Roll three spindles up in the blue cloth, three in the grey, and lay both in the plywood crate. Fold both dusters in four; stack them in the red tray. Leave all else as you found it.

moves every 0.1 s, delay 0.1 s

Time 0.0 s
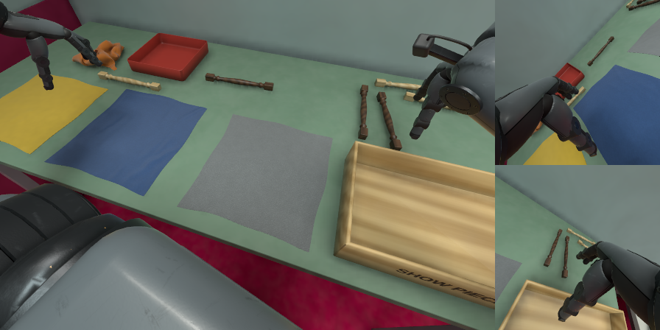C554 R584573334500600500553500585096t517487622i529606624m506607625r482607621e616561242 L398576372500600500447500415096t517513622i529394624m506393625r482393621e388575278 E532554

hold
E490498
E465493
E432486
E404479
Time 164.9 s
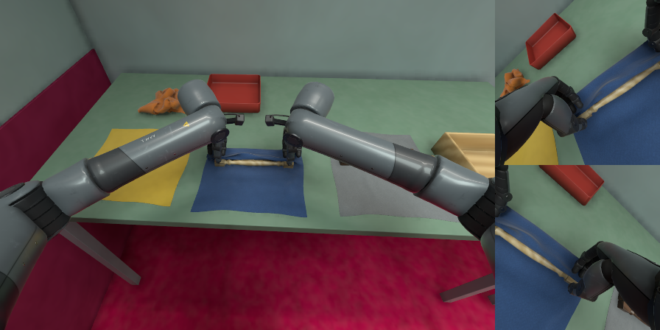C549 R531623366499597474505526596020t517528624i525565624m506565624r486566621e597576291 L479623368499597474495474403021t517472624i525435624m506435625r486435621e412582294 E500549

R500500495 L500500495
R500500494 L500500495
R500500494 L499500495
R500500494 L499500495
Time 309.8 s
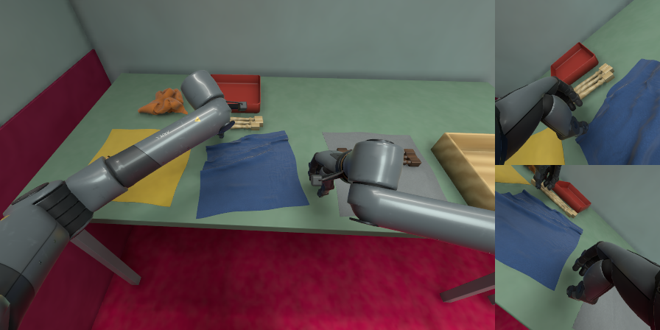C549 R545618337499600500492500600032t517523623i526571625m506571625r485571621e623564261 L480615386500600502499502400031t517478623i526431624m506429624r485428621e418586295 E500549

R489500500500499499500 L496499458499498500500i500499500
R489500500 L496499458499497500500
R488501500 L496499458t500501500e483506483
R489502500 L496502458498498501500
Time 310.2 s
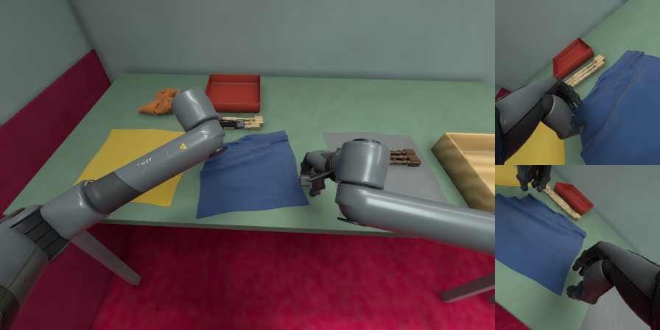C549 R540618337500600500491500600032t517523623i526571625m506571625r485571621e620568265 L478615368501600502503502400031t517477623i526429624m506429624r485429621e409591286 E500549

R490502500500499500500 L496504459498497501500
R490504499 L497507459499497500500
R491506499 L497510459499498500500
R492508499500499500500 L497513461499498500500
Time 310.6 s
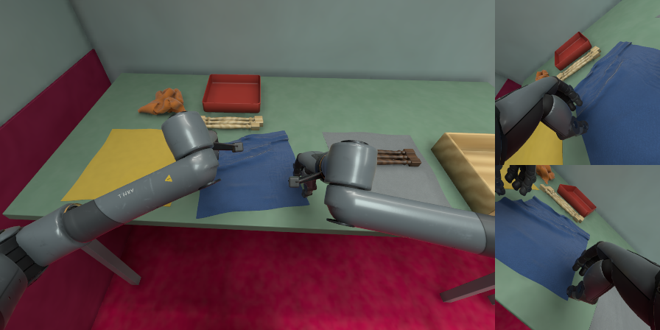C549 R535619337500600500491500600032t517523623i526571625m506571625r485571621e618572268 L476616350500600501507501400032t517478623i526429624m506429624r485429621e403594278 E500549

R493510499 L497515464499498500500e490506480
R494512499 L498517469499498501500e491505482
R496512499 L499517476e494505484
R497510500 L500513485500499500500
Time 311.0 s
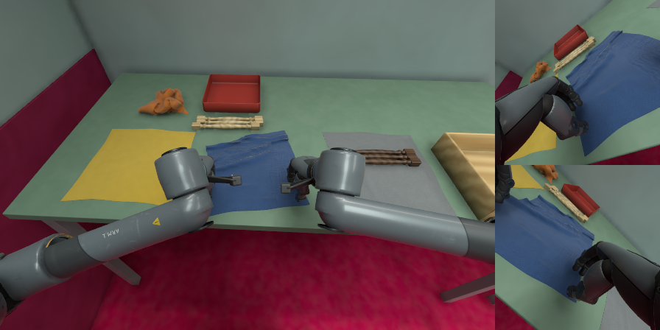C549 R532623337500600500490500599032t517523623i526571625m506571625r485571621e616576269 L475622334500600501510501400032t517478623i526429624m506429624r485429621e399598269 E500549

R499507500 L500509492
L500505496
hold
L500500500
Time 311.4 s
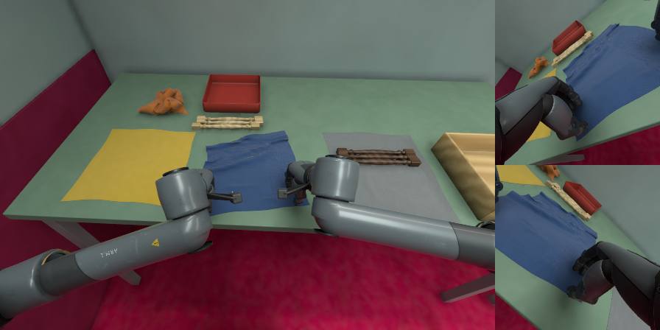C549 R532627336500600500490500599032t517523623i526571625m506571625r485571621e615578269 L475627329500600501510501401032t517478623i526429624m506429624r485429621e397599265 E500549

hold
R500500500
R500503501 L500502500
R500505502499499500500 L500505500499500500500
R499506502 L500507500
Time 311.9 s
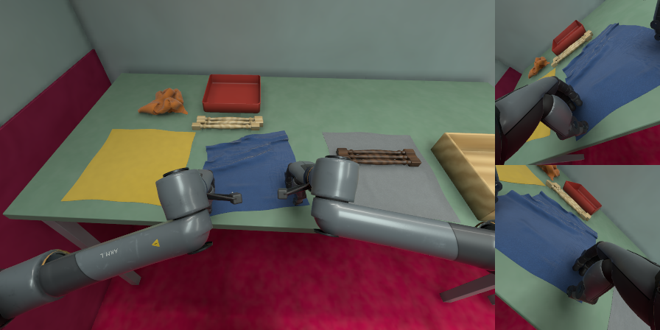C549 R532627337500600500490500599032t517523623i526571625m506571625r485571621e615578269 L475627330500600500510500401032t517478623i526429624m506429624r485429621e397599265 E500549

R499506503 L500506500
R500506503 L500506500
R500506502500500501500 L500506500499499500500
R500506501m500501500 L500505500
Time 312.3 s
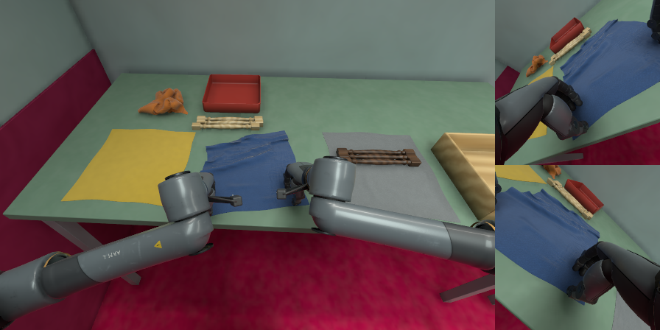C549 R531629338500600500489500599031t517523623i526570624m506570624r485571621e614579270 L475630330500600500510500401032t517478623i526429624m506429624r485429621e398600264 E500549

R501505500499500500500
hold
R500504500m500502500 Lm500499501
Rm500502501 L500504500i500499501
hold
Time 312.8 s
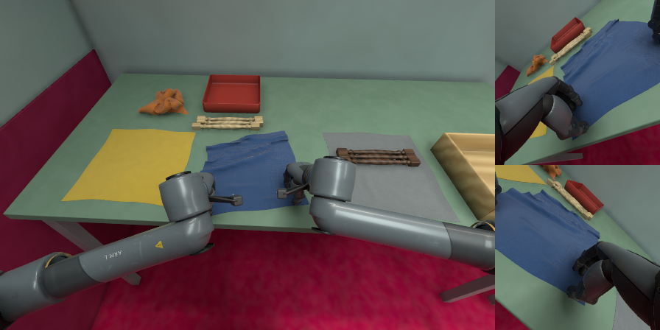C549 R531630338500600500489500599031t517523623i526570624m506571624r485571621e614579270 L475630330501600500511500401032t517478623i526430624m506430624r485429621e398600264 E500549

Ri500502501 L500503500
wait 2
R501504500
hold
Li500499500
hold
R501504500500500500500 L500504500500500501500
R501504500501500500500t500499501m500502501 L500503500501500501500
Ri500503500 Lm500498500
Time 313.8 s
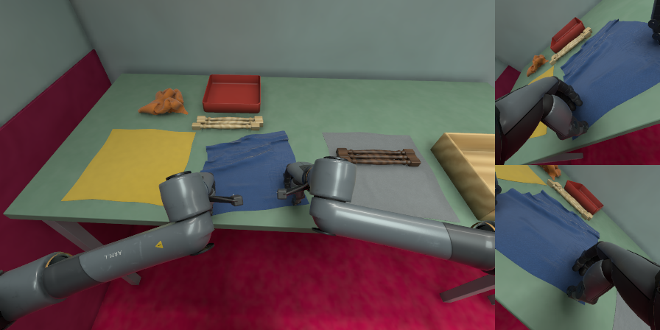C549 R531629338499600501489499599032t517523623i526570625m506571625r485571621e614579270 L475630330500600500511500401032t517478623i526429625m506429624r485429621e398600264 E500549

Ri500502500 L499503500500501500500
Ri500499500m500501500 Li500499500
L500504501t499500501m500499501
R501504500 Lr500502500
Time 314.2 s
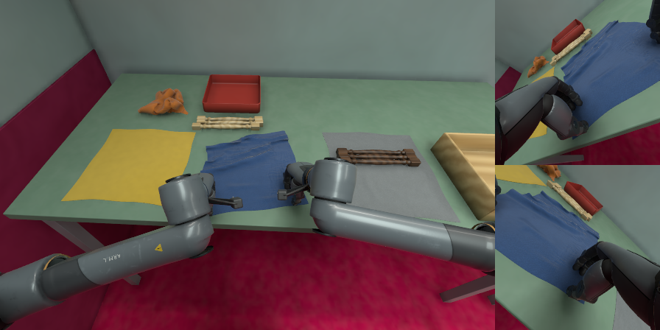C549 R531629338499600501489499599033t517523624i526572625m506572625r485571621e614579269 L475630330500600502511502401032t518477623i526429625m506428624r485429621e397600264 E500549

Lt500496500i500503500m500501500r501506500
Rt499498500m500499500 L499504500t500492498i499506499m500503499
Lt500494498r500504500
Rt499498499 Lt500497500i500502500r500502500
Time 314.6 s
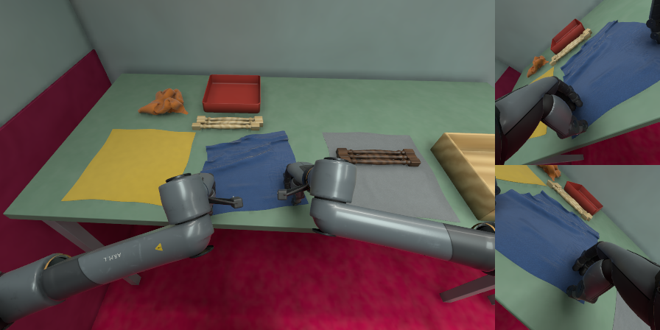C549 R531629338499600501489499599032t517523624i526571625m506572625r485571621e614579269 L475630330500600501510501401026t517473623i525433624m506430624r486434621e398600264 E500549

Rm500499499
Lt500502501r500501500
Lr500502500
Ri500497499r500499500
Rt500504501i499494500m500496501r500495500 Lt500498500i500502500m500502501
Lt501494499i500504499m500503500
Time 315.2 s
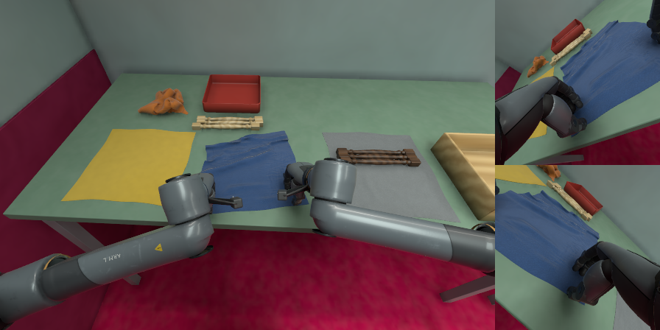C549 R531629338499600501489498599032t516522623i526569625m506570624r485570621e614579269 L475630330500600501510501401022t517471623i525434624m506431624r486437621e397600264 E500549

R501504500i500495500m500496500r500495500 L500503501t501493499i500504499r500501500
R501504501t500506500i499494500m500494500r500495500 Li500504499m500503499r500502500
R501504502t500507500i499494500r500495500 L500503502t500496499m500502500
Ri499494500m500495500r500495500 L500503502t500497499i500502500m500502500r500502500
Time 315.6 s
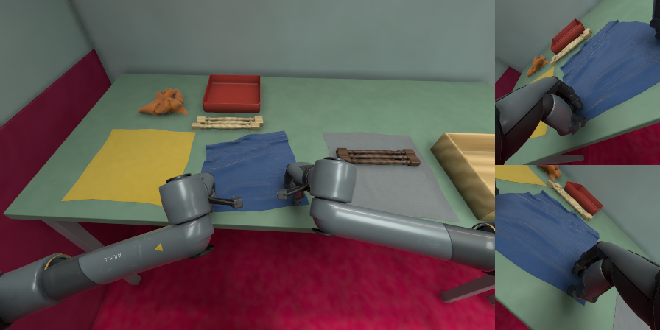C549 R531629338499600501488499599022t516525624i525562625m506564625r486564621e614579270 L475630330500600501510501401013t518466622i525438623m506435623r486438621e398600264 E500549

R501504502t501507500i499493500m500494500r500495500 L499503502i500502500
Rt501508500i499494500m500494500r500495500 Lt500498500m500501500
R500504502t501508499i499493499m500494499r500495500 L500503501i500501500r500501500
Rt500509499i499493499m500494500r500495500 L500504502t500498500i500501500m500501500
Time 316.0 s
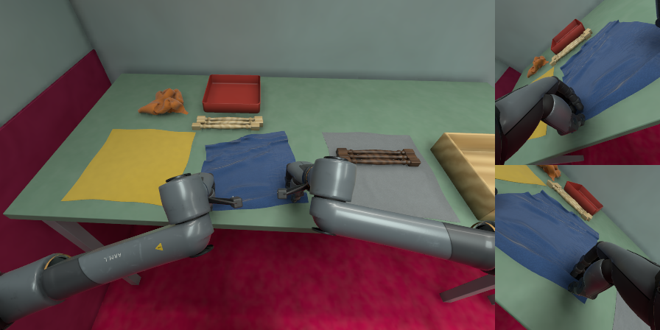C549 R531629339499600501488499599008t516531625i524554625m506557625r487557621e614579270 L475630330500600502510502401008t518463621i525441623m506437623r486440621e397600264 E500549

Rt500508499i499494499m500495500r500495500 Li500501500r500502500
R501503501t500507499m500495500r500495500 L499503502i500501500m500501500
R501503502t501507500m500495500r500494500
R501504502t501504499i500498500m500499500 Li500501500r500501500
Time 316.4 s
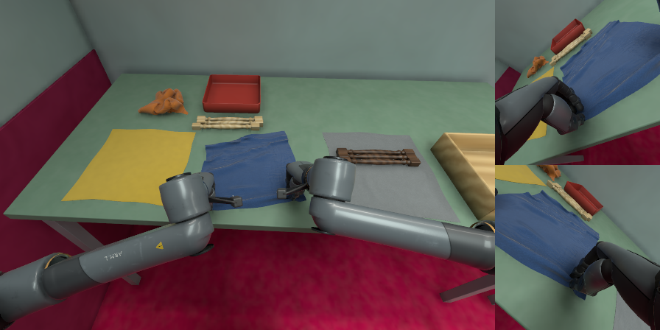C549 R531629339499600501488499599000t516536624i524550625m506551625r487551621e614579270 L475630331500600501510501401006t518462621i525442623m506438623r486442621e398600264 E500549

Rt501509497i500495498m500498499 L499503502t500498500m500501501
R501504502t502514495i499492497m500496498
Rt502516495i499492497 L500504502i500501500r500501500
R500504502 Lt500498499m500501500r500502500
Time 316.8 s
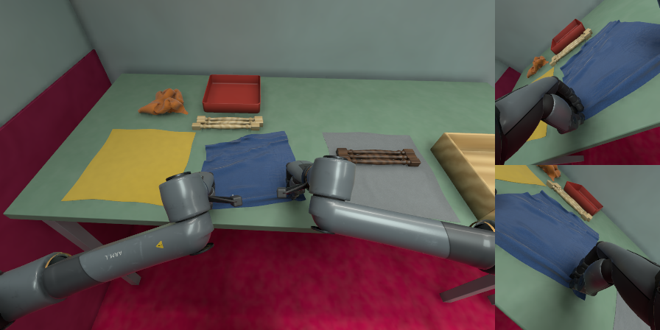C549 R531629340499600501488499599000t516536624i524549624m506549625r487548621e614579270 L475630331500600502510502401003t518461621i524443623m506440623r486442621e398600264 E500549

L499503502t500497499i500501500
R501504502 Li500501500
hold
L499504501
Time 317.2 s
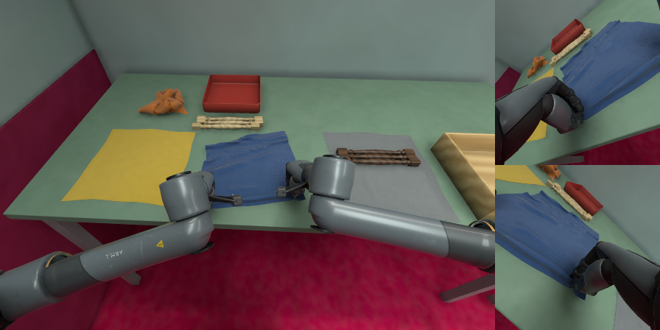C549 R531629340499600501488499599000t516536624i524549624m506549625r487548621e614580270 L475630331500600502510502401000t518460621i524445623m506441623r487444621e398600264 E500549

R501504502 L499504502
Lm500500501
R500504502
L499504502
R500503502 L499504502i500500501r500501500
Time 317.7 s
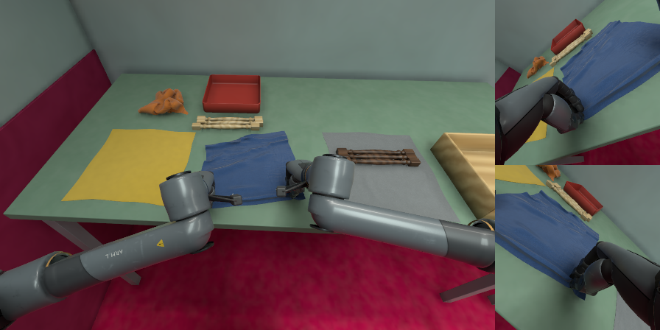C549 R531629340499600501488499599000t516536624i524549624m506549625r487548621e614580271 L475630332500600502510502401000t517460621i524445623m506442623r487444621e398600264 E500549

hold
R500504502 L499504502t500498500
L499504502i500500501
R501504502 L499504502m500500501r500501500
L499504502t500496499i500501500m500501500
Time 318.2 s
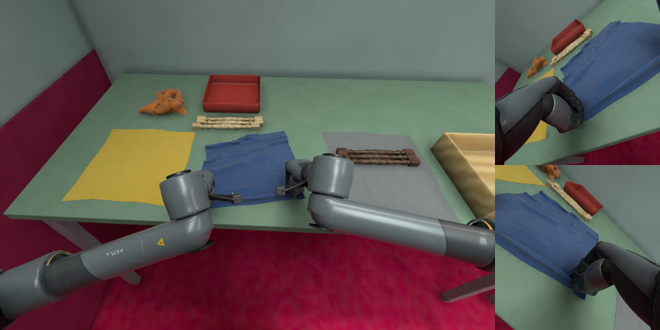C549 R531629341499600501488499599000t516536624i524549624m506549625r487548621e613580271 L475630332500600502510502401000t517460622i524446623m506442623r487445621e398600265 E500549

R501503502 L499504502r500502500
R501503502 L499504502m500501500
R500504502
Li500501500
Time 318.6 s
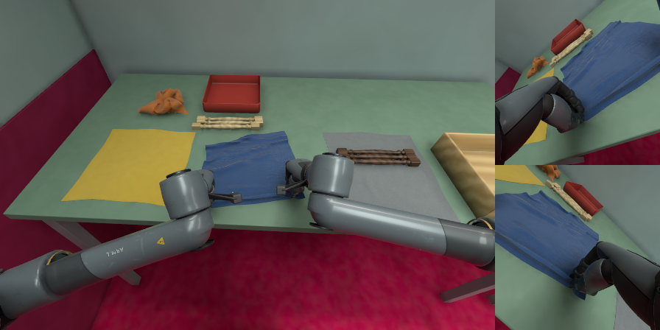C549 R531629341499600501488499599000t516536624i524549624m506549625r487548621e613580271 L475630333500600502510502401000t517460622i524447623m506444623r487447621e398600265 E500549

L499503501t501496499
R501503501
L499504501
R501504501
Lt501496499
hold
Lm500501500r500501500
Li500502499
Lt500495499
R501502501 L499502501
R501499502 L499499502
R500495503 L499496503m500501500
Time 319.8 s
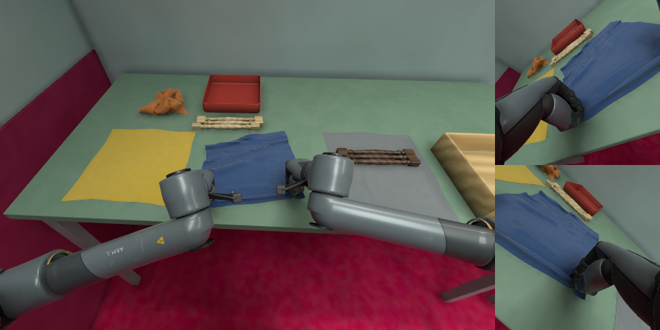C549 R531629341499600501489499599000t516537624i524549624m506549625r487548621e613580271 L475630333500600501510501401000t517458622i524446623m506444624r487448621e398600265 E500549

R500492503 L500492503r500501500
R500491502 L500490502
R500491502 L500490502t501497499i500503500
R500490503 L499491503
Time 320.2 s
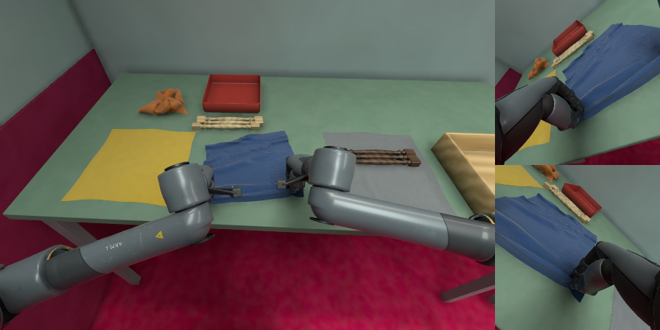C549 R531626342499600501489499599000t516537624i524549624m506549625r487548621e613579272 L475627333500600501510501401000t517457622i524447623m506444624r487449621e398599266 E500549

R500491504 L499491504m500502500
R499494503 L500494502t501496499r500501500
Li500503499
R500499499 Li500504499m500502499
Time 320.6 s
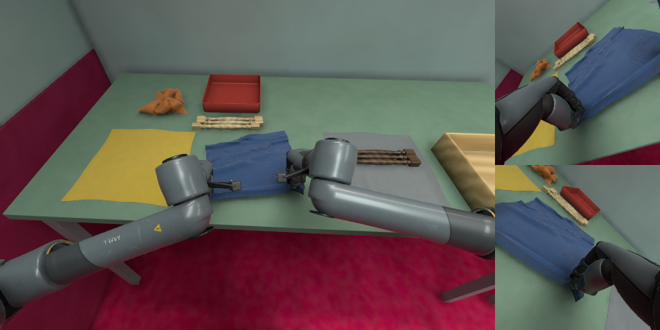C549 R531623343499600501489499599000t516537624i524549624m506549625r487548621e613577273 L474624334500600501510501401000t517457622i524447624m506445624r487449621e399599267 E500549

Lt501495498r500501500
hold
R500501500
hold
R500499501 L500498501501500500500
R500496502 L500496503
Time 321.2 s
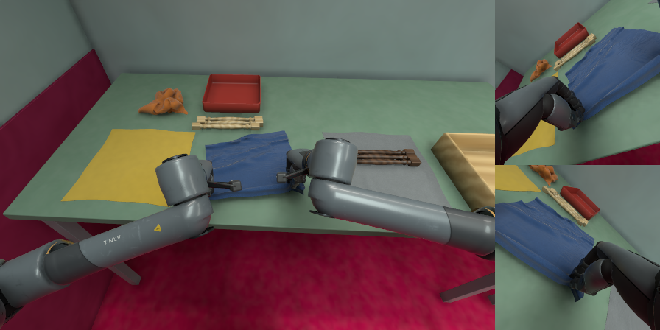C549 R531623343499600501489499599000t516537624i524549624m506549625r487548621e613577273 L474624335500600501510501401000t517457622i524448624m506445624r487451621e399599267 E500549

R500492505502501500500 L500492506502500500500
R501487508504501500500 L500486510503501500500
R501482511505501500500 L501481513504501501500
R501479513505502500500 L501479515505501501500
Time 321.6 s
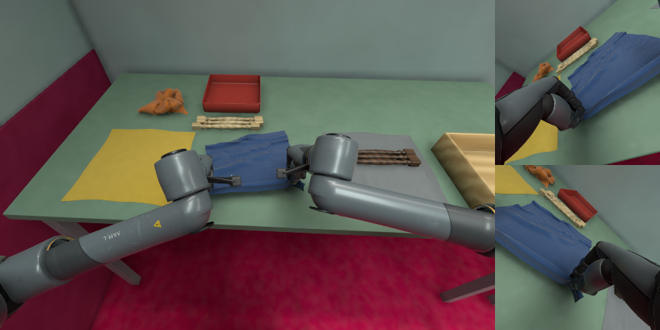C549 R531619345499600504490496599000t516537624i524549624m506549625r487548621e613577273 L474620337500600504510504401000t517457622i524448624m506445624r487451621e399598269 E500549

R501478514505502501500 L501477517506501500500
R501477514505502501500 L501476518506502500500e501490513
R501477513506502500500e499491506 L501476517506502500500e501489513
R501477513506502500500 L500476517506501500500
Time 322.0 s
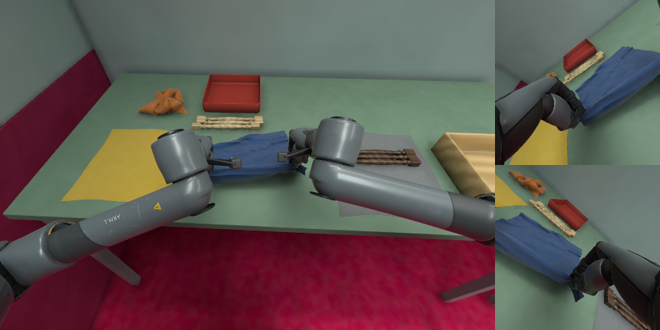C549 R531609352499599511492489599000t516537624i524549624m506549625r487548621e612574276 L475610345499599512508512401000t517457622i524448624m506445624r487451621e400595275 E500549

R501476514506501500500 L501476517506501500500
R501477513506501500500 L501476516506502501500
R501476513506502500500 L501475516506502501500
R501476513507502500500 L501476517506502500500
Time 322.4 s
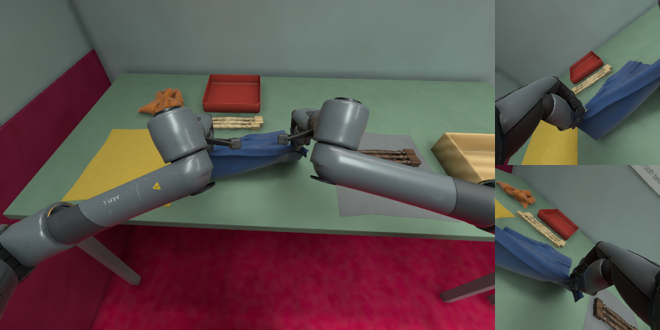C549 R532599358499598520495480598000t516537624i524549624m506549625r487548621e612571278 L475599353499598521505521402000t517457622i524448624m506445624r487451621e401591279 E500549

R501476513507502500500 L501477517507502500500
R501476512506502500500 L500476516507502500500
R501476512506502500500 L500476516507502500500
R501476513507502500500 L501476517506502499500e500489509
